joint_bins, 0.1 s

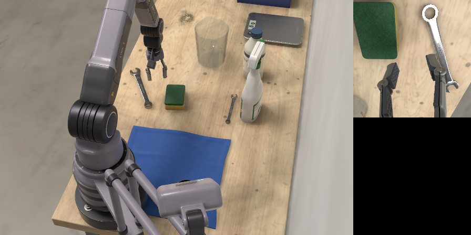R joints -43 52 103 -1 25 -27, 326 305 94, 0 -1 -100, -94 33 0, 40. Camera -201 -803 1213, 32 60 -74, 86 -51 -4

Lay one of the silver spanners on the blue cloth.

121 135 124 128 125 130 111
